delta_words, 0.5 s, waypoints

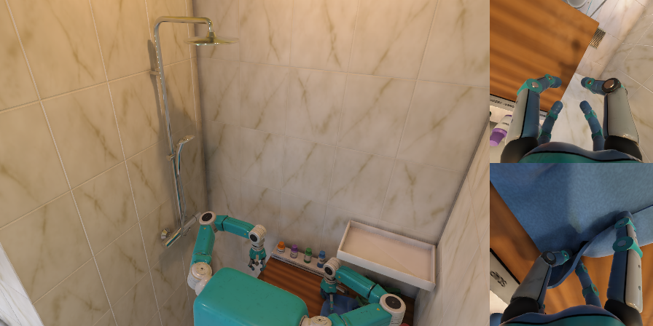R 407 1340 1013, 0 100 1, -100 0 -4, 2, tips 0 -8 124, 82 0 119, 0 8 125, -80 0 120. L 60 1232 1118, 1 100 0, -76 1 -66, 44, tips 0 28 123, 29 0 123, 0 -29 123, -29 0 123. Base. Camera 1357, 0 49 87, 100 0 0

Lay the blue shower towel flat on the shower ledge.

R left 35 up 31 away 1 cw 1 close 2t500520487i497500502m500471478r504500502 L right 0 close 1i500500500m500500500r500500500 B500500500
